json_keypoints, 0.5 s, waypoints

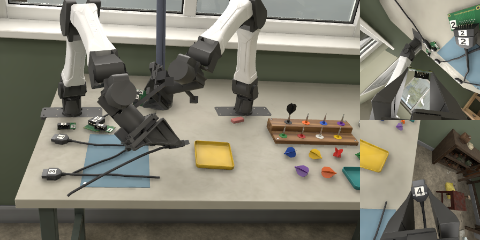R 503 -31 959, 33 67 -67, 81 16 56, 36. L 220 -69 935, -43 -81 -40, 81 -16 -56, 54. Camera 1352 -203 1500, -86 18 -49, 16 98 8
{"right": {"points": [463.7, -112.0, 1039.4, 480.2, -36.0, 943.8, 525.6, -26.9, 975.2]}, "left": {"points": [272.4, 28.0, 983.9, 250.5, -74.5, 914.8, 190.4, -62.9, 955.9]}}

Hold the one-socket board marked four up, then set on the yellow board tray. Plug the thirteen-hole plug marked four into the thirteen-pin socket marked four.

{"right": {"points": [423.5, -164.3, 1039.6, 468.5, -73.9, 970.7, 495.6, -70.9, 1007.8]}, "left": {"points": [295.8, 46.8, 992.5, 266.6, -60.3, 936.7, 227.5, -56.8, 987.0]}}
